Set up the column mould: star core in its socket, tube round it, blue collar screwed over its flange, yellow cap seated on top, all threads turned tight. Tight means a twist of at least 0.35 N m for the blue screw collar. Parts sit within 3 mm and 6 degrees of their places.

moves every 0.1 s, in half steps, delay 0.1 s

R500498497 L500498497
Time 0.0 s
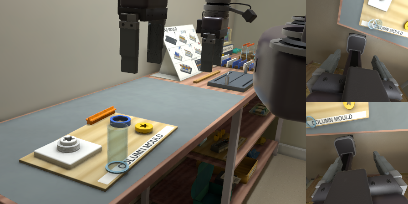C518 R539542465500600500541500591094e555420448 L495531395500600499540500591094e520416364

B502497499
B506489497
L503500500 B513479495
B519468492
B524459490
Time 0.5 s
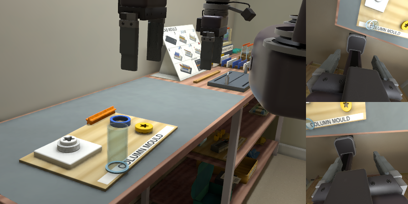C518 R539542471500600501542499591094e555420453 L495530401500600500541500591094e519416369

B528452488
B531446487
B532444486
R503498497 B533443486
B532445487
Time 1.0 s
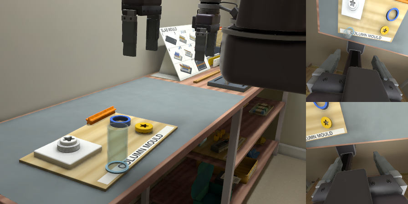C518 R541543506500600500546500589094e555420484 L493531439501600499546500589094e516416402

B529450488
B526456489
B522464491
B516473493
B509484496
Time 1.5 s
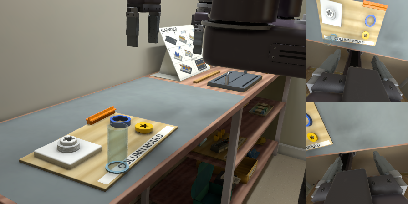C518 R544543535500600500550500587094e558420514 L493531470500600499549501587094e515416433

hold
hold
hold
hold
hold
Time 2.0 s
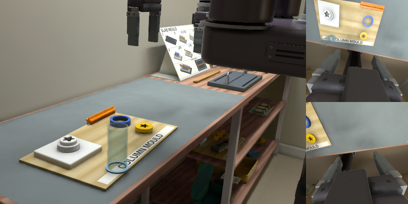C518 R545542536500600500550500587094e558419518 L493530471500600500550500587094e515416438

hold
hold
hold
hold
hold
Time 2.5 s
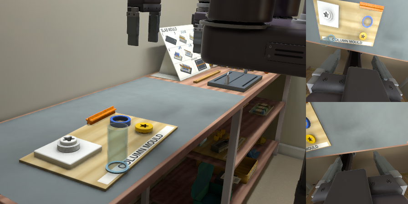C518 R544543538500600500550500587094e558420519 L493531473500600499550500587094e515416439

L488520508497482494460
L475542520495462486460
L462562530494446479460
L455572536494436473500
L452578542497432473500
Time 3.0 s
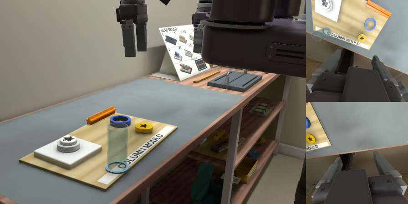C518 R545542538500600500550500587094e558420519 L488541478513599496521501598094e506424446

L450578543502430473500
L453576544507430472481
L452576545511430474500
L449576548514430476500
L446574550516428477500
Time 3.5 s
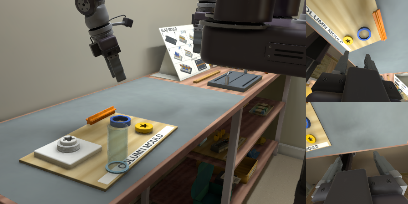C518 R544542538500600500550500587094e558420519 L475562490536592515459502591048e485450453

L443574550521428478500
L442572549522430482500
L450560541520442487500
L462546530517454492500
L478524515511474498500
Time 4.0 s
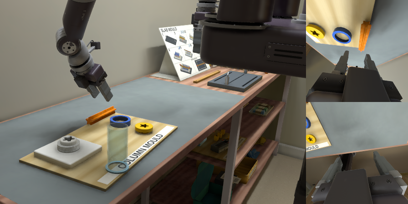C518 R544542538500600500550500587094e558420519 L461580502533580549415502553048e474475450

hold
L497498500501498501500
hold
hold
hold
hold
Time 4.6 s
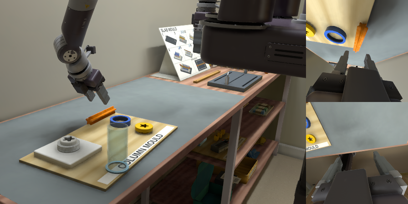C518 R544542538500600500550500587094e558420519 L459583504530579554412501547048e473479449

L503496497
hold
L503496497
hold
hold
hold
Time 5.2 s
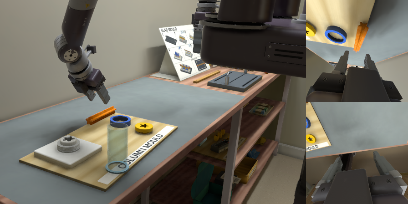C518 R544542538500600500550500587094e558420519 L459582504529579554412501547048e473479449

L504518504
L508538512
L512550516
L512554519
L512548516
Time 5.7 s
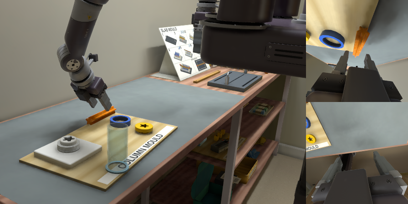C518 R544542538500600500550500587094e558420519 L461591507530579554412501547048e474486451

L510536510
L505520506
hold
hold
hold
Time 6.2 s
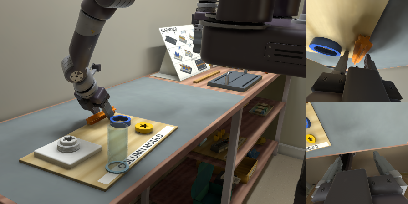C518 R544542538500600500550500587094e558420519 L462598509530579554412501547048e476495452

L500498497500500500460
L501498499500500500460
L503498497500500500467
L503498497
L500484494500500503500
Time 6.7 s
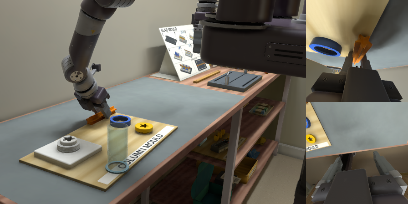C518 R544542538500600500550500587094e558420519 L462598509529579554412501547026e476495452

L498458489500498508500
L488446470493494522500
L480452440482490539500
L474460413468484551500
L470466394457476554500
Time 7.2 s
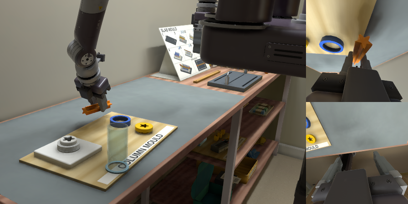C518 R544543538500600500550500587094e558420519 L458588501509587549410486542026e477478452

L472468381446470547500
L478468376438468539500
L479466380434468529500e535466517
Re501500499 L479466386431466520500e510482532
Re503500497 L484468389427468510500e494500538
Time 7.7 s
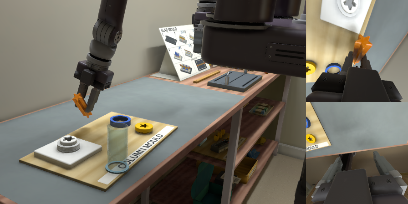C518 R545542537500600500550500587094e558420519 L451579471469595497409471530026e489462451

L488466396425472501500
L495466404425476493500
L499468414427480486500
L500478429440486485500
L499494449457490488500
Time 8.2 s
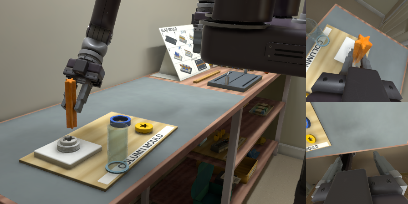C518 R544542538500600500550500587094e558420518 L449571446480573434403493523026e486468458

L498502469473496495500
L501502486
L502500496497500500500
hold
hold
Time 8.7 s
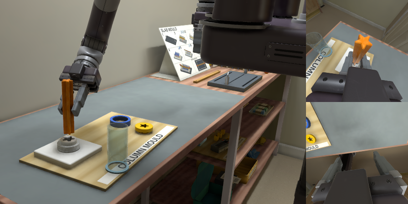C518 R544542538500600500550500587094e558420518 L448571441485562423402501520026e483477459

L500512497
L500522494
L500522494
L500516497501500501500
L501516499
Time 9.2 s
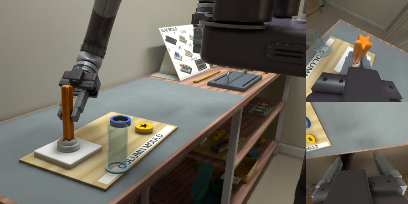C518 R544542538500600500550500587094e558420518 L448576440485562423402501520026e483481459

L501516499
L501516499
L503516497
hold
L500502497
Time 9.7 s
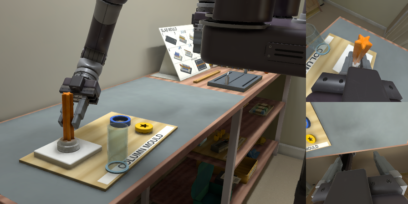C518 R544542538500600500550500587094e558420518 L448580440484562423402500520026e483485459

hold
hold
L501500499500500500540
L501500499500500500540
L500500497500500500540
L500498497501500501518
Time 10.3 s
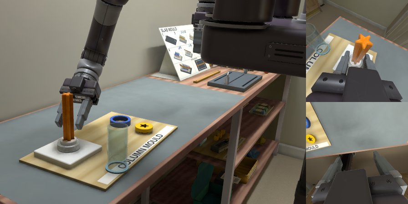C518 R544542538500600500550500587094e558420518 L448580440485561423402501520059e483486459

hold
hold
L503496500
L505484517
L511472536
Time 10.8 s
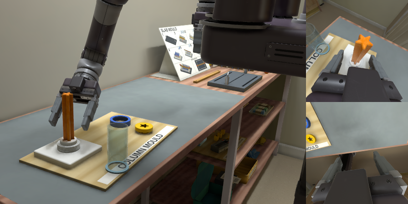C518 R544542538500600500550500587094e558420518 L448580441484562423402500520077e483485459

L520472539
L531482531
L550502513
L568522494
L580536475
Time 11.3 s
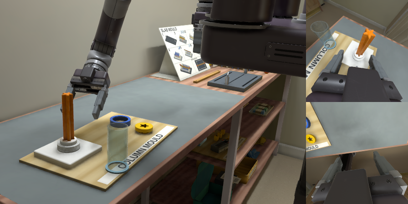C518 R544542538500600500550500587094e558420518 L455576449484562423402500520077e488482464

L586542461
L587544452
L583542448
L565532453
L547522462
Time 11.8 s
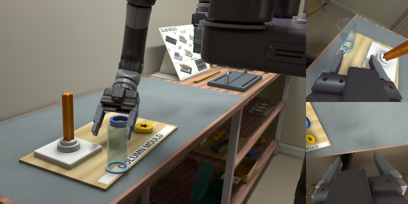C518 R545542538500600500550500587094e558420518 L477587439484561423402499520077e497485467

L523512478
L509504492
hold
hold
hold
L500498497
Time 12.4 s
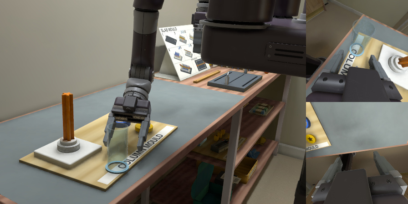C518 R544542538500600500550500587094e558420518 L483590434484562423402500520077e500486468

hold
hold
L500500497
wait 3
L494506470
L488514446
L488518437
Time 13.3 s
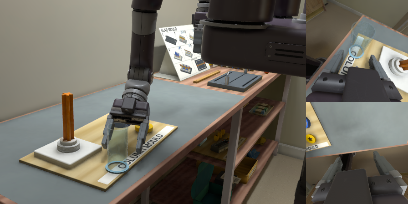C518 R545543538500600500550500587094e558420518 L482591430484561423402500520077e498487467

L491516446
L494508467500500500500
hold
hold
L501498499
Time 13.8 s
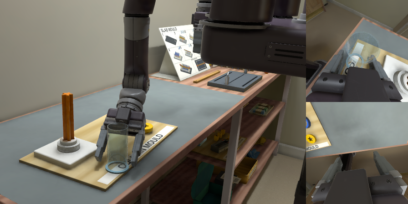C518 R544542538500600500550500587094e558420518 L480594422485562423402500520077e493489462

L501500499500500500468
hold
hold
L500498497
L500494497
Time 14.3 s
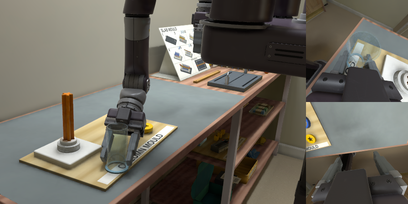C518 R544542538500600500550500587094e558420518 L481594422485561423402500520052e493489462

L500474497
L497450500500502500490
L484430509500504500500
L472420517500506500500
L461412523500508500500
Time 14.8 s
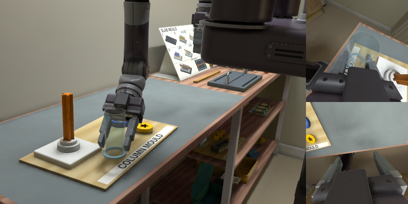C518 R544542538500600500550500587094e558420518 L478582423483562424402500522052e493480462

L452408522497512500500
L445408521497514500500
L444408519499514501500
L441410522499514501500
L435416524499516501500
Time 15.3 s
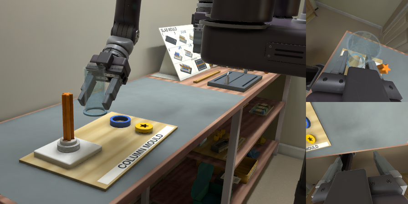C518 R544542538500600500550500587094e558420518 L465559430474563426406500533052e493458458

L428434531499516501500
L428458534499514501500
L444494528
L464516517500504500500
L484516506500504500500
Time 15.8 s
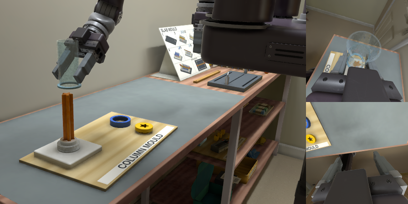C518 R544542538500600500550500587094e558420518 L448549437467562429409501542052e490451454

L499506501
hold
hold
hold
L499500499
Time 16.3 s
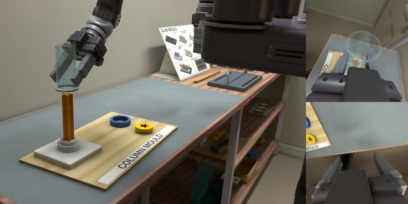C518 R545542538500600500550500587094e558420518 L447550438466562429410501544052e490453455

L499512499
L501534499
L501558499
L500578500
L500590500
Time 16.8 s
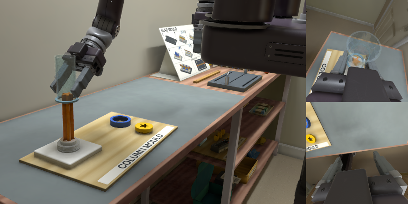C518 R544542538500600500550500587094e558420518 L447559438466562429410501544052e488460457

L501594499
L503584497
L503566497
L501542499
L501518499
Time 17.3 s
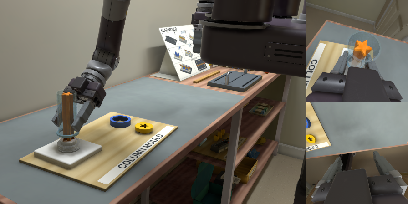C518 R544542538500600500550500587094e558420518 L447581438466561429410501544052e486480460

hold
hold
hold
L501500501493500504500
L504504504486500508500
L504506504488500508500
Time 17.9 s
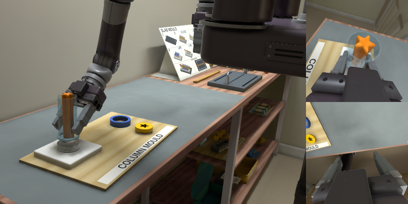C518 R544542538500600500550500587094e558420518 L447582439465560428410501544052e486484460

L501506501
L500504497499500501500
L499500493
L499500490501500499500
hold
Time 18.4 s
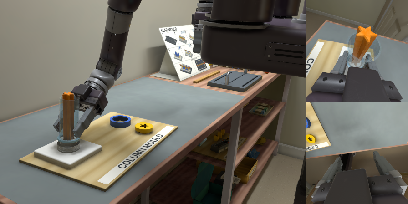C518 R544542538500600500550500587094e558420518 L447584439463555425410500544052e487489462

L499502496506500497500
L500506497510500496500
L501508499510500496500
L501510499507500496500
hold
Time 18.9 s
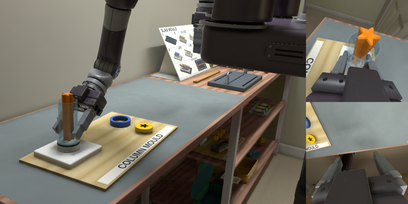C518 R544542538500600500550500587094e558420518 L447585439465560428410500544052e486487460

hold
hold
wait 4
L501498499503500500534
hold
L501498499500500500500
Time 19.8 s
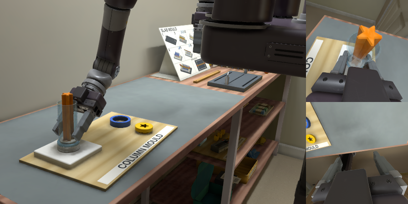C518 R544542538500600500550500587094e558420518 L447586439466562429410500544061e486487460

hold
L508494512
L520484536
L533478562500506500500
L546478585500516500500
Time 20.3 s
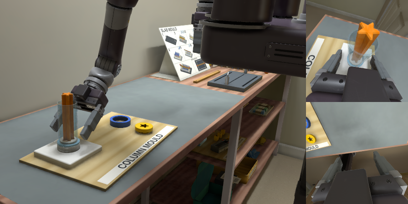C518 R544542538500600500550500587094e558420518 L449585442466562429410500544086e488486462

L556484598500530500500
L560494600500544500500
L560502600500552500500
L561506601500556500500
L561506604500558500500
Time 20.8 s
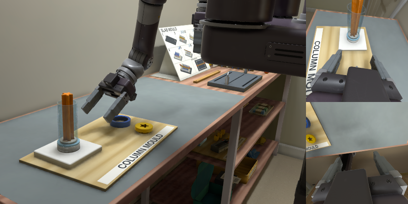C518 R545543538500600500550500587094e558420518 L462582468445561443428500569086e506484474

L561506604501556499500
L557506594501550499500
L547504574500542500500
L531502548500528500500
L513502520
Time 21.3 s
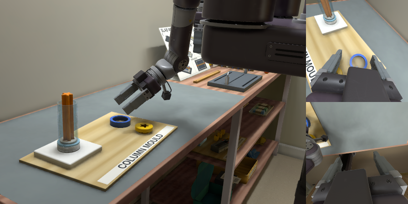C518 R545542538500600500550500587094e558420518 L477583493426561473467501594086e525486479

L501500504501504499500
hold
L500498497
L495512494
L482538492
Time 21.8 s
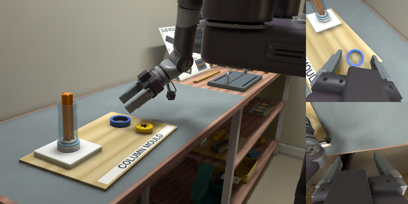C518 R544542538500600500550500587094e558420518 L479584496424562478472501596086e527486479

L472554490
L472556490
L481540491
L492518494
L500504497
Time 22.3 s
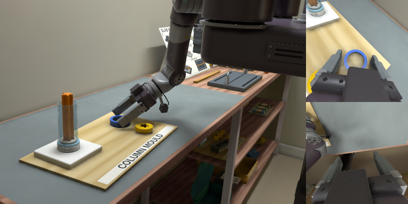C518 R544542538500600500550500587094e558420518 L473596495425562477472501596086e523498478

hold
hold
L500498497500500500460
L500498497500500500460
L500498497500500500460
